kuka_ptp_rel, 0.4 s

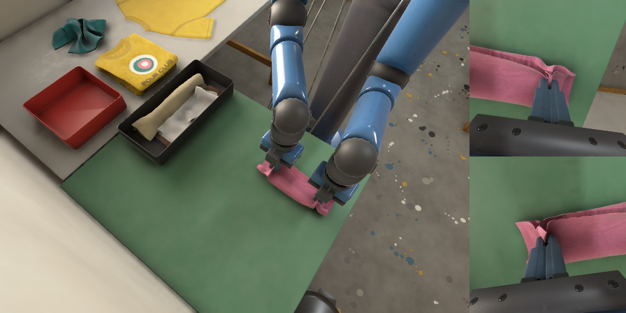R joints -55 27 70 0 -97 36, 376 207 831, 0 1 -100, -32 95 1, 5. L joints 27 -11 118 0 -107 -8, 330 344 830, 0 0 -100, -33 94 0, 4. Torso joints 696. Base. Camera 652 426 1503, -25 -40 -88, -85 52 1

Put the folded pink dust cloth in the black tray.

R: PTP_REL {A1 0.62, A2 0.10, A3 3.68, A4 0.09, A5 -4.06, A6 0.83}
L: PTP_REL {A1 -1.07, A2 0.40, A3 3.64, A4 0.29, A5 -2.50, A6 -0.72}
L: GRIP(3.7)
